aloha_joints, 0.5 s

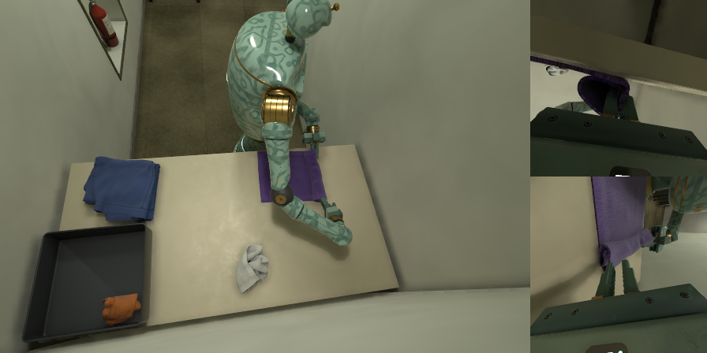R joints 16 41 1 63 152 -149 -155, 339 -381 67, -23 82 -52, -30 45 84, 14. L joints -8 -2 -33 96 68 -52 120, 295 -125 27, 25 -89 -37, 96 27 0, 6. Torso joints 385. Base. Camera 20 -831 1186, 3 43 -90, 99 14 10
[-0.141, -0.028, -0.570, 1.670, 1.188, -0.901, 2.103, 0.05, 0.283, 0.717, 0.014, 1.104, 2.651, -2.599, -2.714, 0.13, 0.385, 0.000, 0.000, 0.000]

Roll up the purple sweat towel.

[-0.141, -0.029, -0.570, 1.670, 1.186, -0.901, 2.103, 0.03, 0.288, 0.769, -0.070, 1.095, 2.648, -2.491, -2.511, 0.15, 0.385, 0.000, 0.000, 0.000]
